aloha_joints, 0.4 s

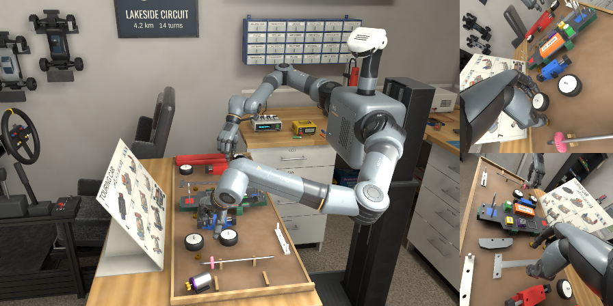R joints 76 82 -80 125 88 -40 6, 533 -134 135, 0 0 -100, 58 82 0, 23, tips 17 19 124, 26 74 125, 6 44 75, -13 40 66. L joints 37 60 -23 88 92 -73 -56, 634 315 103, 17 5 -98, -30 95 -1, 50, tips 17 -14 124, 27 -80 125, 6 -80 125, -13 -40 67. Torso joints 663. Base. Camera 670 1166 737, -10 -91 -41, -99 10 1
[0.644, 1.052, -0.399, 1.528, 1.609, -1.269, -0.985, 0.52, 0.017, -0.014, 0.124, 0.027, -0.080, 0.125, 0.006, -0.080, 0.125, -0.013, -0.040, 0.067, 1.324, 1.431, -1.396, 2.184, 1.544, -0.691, 0.111, 0.24, 0.017, 0.019, 0.124, 0.026, 0.074, 0.125, 0.006, 0.044, 0.075, -0.013, 0.040, 0.066, 0.663, 0.000, 0.000, 0.000]

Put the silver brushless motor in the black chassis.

[0.696, 1.046, -0.357, 1.211, 1.604, -1.269, -1.211, 0.52, 0.017, -0.013, 0.124, 0.027, -0.080, 0.125, 0.006, -0.080, 0.125, -0.013, -0.041, 0.067, 1.324, 1.432, -1.396, 2.184, 1.545, -0.692, 0.110, 0.24, 0.017, 0.020, 0.124, 0.026, 0.074, 0.125, 0.006, 0.044, 0.075, -0.013, 0.041, 0.066, 0.663, 0.000, 0.000, 0.000]
